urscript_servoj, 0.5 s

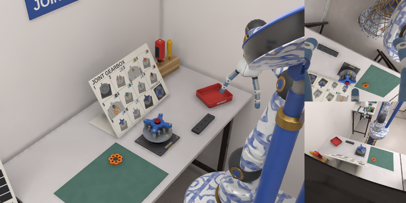R joints 4 -17 -44 111 -12 82 -135, 211 -254 356, 0 0 -100, 0 100 0, 142, tips 0 -82 147, 71 41 147, -71 41 147. Torso joints 581. Base. Camera -200 777 1148, 50 -60 -62, -77 -64 0
servoj([0.0687, -0.2935, -0.7653, 1.9296, -0.2040, 1.4299, -2.3538])
rq_move(0)
set_thumb([0.000, -0.082, 0.147])
set_index([0.071, 0.041, 0.147])
set_middle([-0.071, 0.041, 0.147])
set_torso([0.581])
set_base([0.000, 0.000, 0.0000])

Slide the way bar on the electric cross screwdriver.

servoj([0.0679, -0.2902, -0.7684, 1.9275, -0.2020, 1.4287, -2.3567])
set_base([0.012, -0.102, 0.2122])
